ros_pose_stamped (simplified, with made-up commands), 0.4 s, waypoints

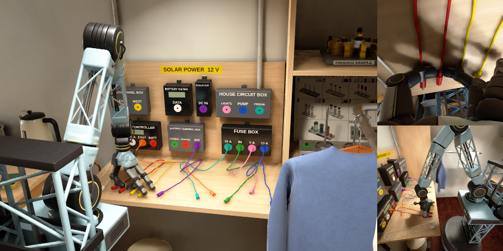R 494 86 5, -15 -4 -99, -15 -99 6, 9, tips 0 -18 158, 30 125 156, 0 14 160, -30 125 157. Base. Camera -755 -720 836, 87 34 -35, 35 -94 -5
pose: {position: {x: 0.4945, y: 0.0858, z: 0.0046}, orientation: {x: 0.994, y: -0.077, z: -0.074, w: 0.025}}
gripper: {position: 0.0093}
thumb: {thumb_x: 0.0000, thumb_y: -0.0184, thumb_z: 0.1575}
index: {index_x: 0.0303, index_y: 0.1251, index_z: 0.1564}
middle: {middle_x: 0.0000, middle_y: 0.0141, middle_z: 0.1602}
ring: {ring_x: -0.0303, ring_y: 0.1248, ring_z: 0.1567}
base: {forward: 0.0000, left: 0.0000, turn_left: 0.000}

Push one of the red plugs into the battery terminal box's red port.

pose: {position: {x: 0.4928, y: 0.0845, z: 0.0019}, orientation: {x: 0.994, y: -0.077, z: -0.075, w: 0.031}}
gripper: {position: 0.0000}
thumb: {thumb_x: 0.0000, thumb_y: -0.0127, thumb_z: 0.1576}
index: {index_x: 0.0303, index_y: 0.1252, index_z: 0.1563}
middle: {middle_x: 0.0000, middle_y: 0.0062, middle_z: 0.1602}
ring: {ring_x: -0.0303, ring_y: 0.1250, ring_z: 0.1564}
